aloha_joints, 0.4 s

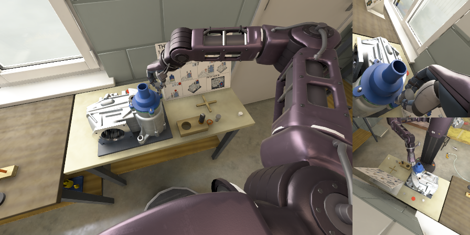R joints 98 49 -99 114 71 -55 40, 508 -96 976, 0 0 -100, 84 54 0, 18, tips 12 25 104, 20 54 105, 5 55 105, -9 36 47, -19 36 42. Torso joints 638. Base. Head -20 57. Camera 117 -27 1347, 52 -19 -84, -34 -94 0
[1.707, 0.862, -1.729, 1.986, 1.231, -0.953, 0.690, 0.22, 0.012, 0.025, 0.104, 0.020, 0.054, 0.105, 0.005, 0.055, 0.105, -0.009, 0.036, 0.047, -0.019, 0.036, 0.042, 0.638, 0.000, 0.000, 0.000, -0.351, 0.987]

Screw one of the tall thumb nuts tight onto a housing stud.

[1.687, 0.862, -1.735, 1.983, 1.208, -0.939, 0.695, 0.04, 0.014, 0.040, 0.099, 0.019, 0.046, 0.102, 0.005, 0.047, 0.102, -0.009, 0.036, 0.046, -0.018, 0.036, 0.042, 0.638, 0.000, 0.000, 0.000, -0.351, 0.987]
